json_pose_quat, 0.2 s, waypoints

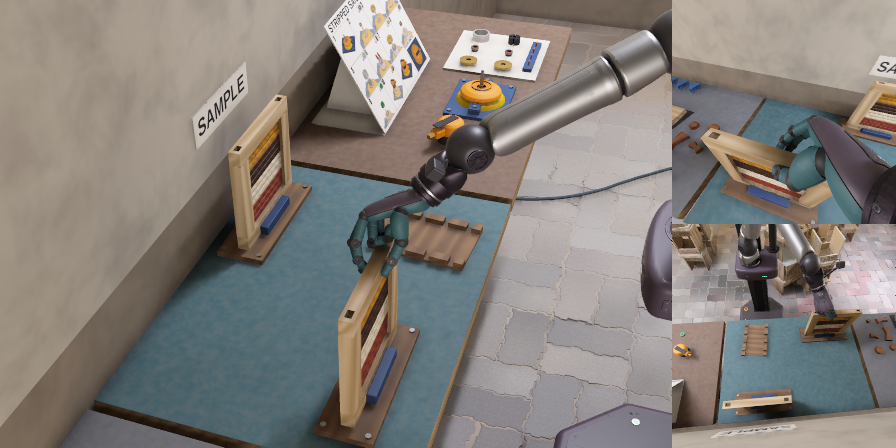R 563 407 1085, 0 53 -85, 100 -1 0, 19, tips 15 30 124, 23 64 125, 6 64 125, -10 41 58, -21 37 55. Base. Camera 221 1467 1999, 29 -75 -60, -94 -34 -2
{"arm": {"position": [0.563, 0.407, 1.085], "rotation": [0.195, -0.682, -0.677, -0.195], "gripper": 0.019, "thumb": [0.015, 0.030, 0.124], "index": [0.023, 0.064, 0.125], "middle": [0.006, 0.064, 0.125], "ring": [-0.010, 0.041, 0.058], "little": [-0.021, 0.037, 0.055]}, "base": [0.000, 0.000, 0.000]}

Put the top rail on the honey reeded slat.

{"arm": {"position": [0.563, 0.408, 1.085], "rotation": [0.196, -0.682, -0.677, -0.195], "gripper": 0.021, "thumb": [0.015, 0.028, 0.124], "index": [0.023, 0.066, 0.125], "middle": [0.007, 0.066, 0.125], "little": [-0.022, 0.037, 0.055]}}
